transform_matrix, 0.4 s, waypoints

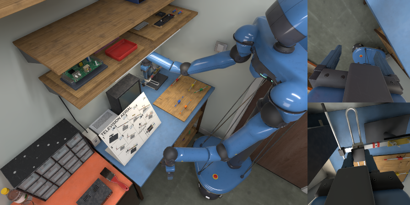R 639 -477 183, 1 0 -100, -59 -81 0, 35. L 528 260 76, 0 0 -100, 0 -100 0, 94. Base. Camera 591 642 1196, 1 -63 -77, -100 4 -4
right matrix: 0.810 -0.587 0.009 0.639 -0.587 -0.810 -0.005 -0.477 0.010 -0.001 -1.000 0.183; gripper: 0.035
left matrix: 1.000 0.000 0.001 0.528 0.000 -1.000 0.001 0.260 0.001 -0.001 -1.000 0.076; gripper: 0.094
base: 0.000 0.000 0.000

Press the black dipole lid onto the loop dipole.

right matrix: 0.807 -0.591 0.004 0.639 -0.591 -0.807 -0.002 -0.477 0.004 -0.001 -1.000 0.179; gripper: 0.000
